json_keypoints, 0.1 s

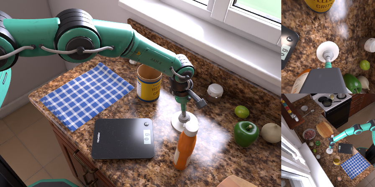R 680 189 36, 21 6 -98, 78 59 20, 40. Camera 477 -347 769, 4 67 -74, 100 -4 2
{"arm": {"points": [655.4, 181.8, 153.4, 656.7, 171.5, 30.2, 703.7, 206.7, 42.3]}}

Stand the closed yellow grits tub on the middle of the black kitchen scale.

{"arm": {"points": [660.4, 181.6, 137.0, 663.0, 170.8, 13.8, 708.4, 208.1, 26.1]}}
